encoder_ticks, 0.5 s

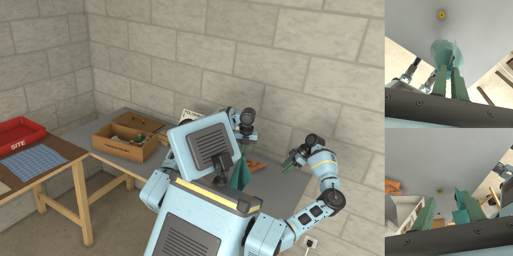R joints 134 33 -74 69 123 -103 -65, 558 -160 229, -21 48 -85, -92 -40 0, 50. L joints 152 14 -78 81 118 -110 -79, 454 35 298, -1 -3 -100, 42 -91 2, 10. Torso joints 327. Base. Camera -804 -409 1137, 75 45 -48, 54 -84 6
3575,2424,1206,2837,3452,872,1306,50,3779,2210,1163,2971,3395,791,1148,10,327,0,0,2048

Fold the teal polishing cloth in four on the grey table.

3540,2357,1230,2733,3498,854,1227,50,3772,2229,1193,3016,3326,791,942,8,328,0,0,2048
